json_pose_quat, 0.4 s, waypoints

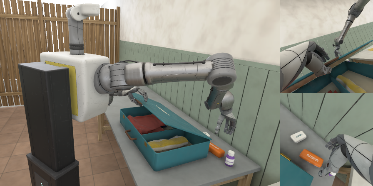R 597 -595 161, -17 13 -98, 87 -45 -21, 89, tips 10 -2 134, 25 103 136, 7 103 135, -12 104 131. L 429 -135 279, 16 -73 -67, -45 55 -70, 26, tips 15 -30 134, 25 -72 135, 7 -72 135, -11 -72 132. Base. Camera -488 -707 685, 80 52 -30, 56 -83 5
{"right": {"position": [0.597, -0.595, 0.161], "rotation": [0.101, -0.851, -0.514, 0.037], "gripper": 0.089, "thumb": [0.010, -0.002, 0.134], "index": [0.025, 0.103, 0.136], "middle": [0.007, 0.103, 0.135], "ring": [-0.012, 0.104, 0.131]}, "left": {"position": [0.429, -0.135, 0.279], "rotation": [0.022, 0.244, -0.881, 0.406], "gripper": 0.026, "thumb": [0.015, -0.030, 0.134], "index": [0.025, -0.072, 0.135], "middle": [0.007, -0.072, 0.135], "ring": [-0.011, -0.072, 0.132]}, "base": [0.000, 0.000, 0.000]}

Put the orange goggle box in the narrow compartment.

{"right": {"position": [0.612, -0.587, 0.134], "rotation": [0.106, -0.850, -0.514, 0.038], "gripper": 0.088, "thumb": [0.010, -0.001, 0.134], "index": [0.025, 0.103, 0.135], "middle": [0.007, 0.104, 0.135]}, "left": {"position": [0.423, -0.130, 0.259], "rotation": [0.009, 0.230, -0.869, 0.439], "gripper": 0.025, "thumb": [0.015, -0.031, 0.134], "index": [0.025, -0.072, 0.136]}}
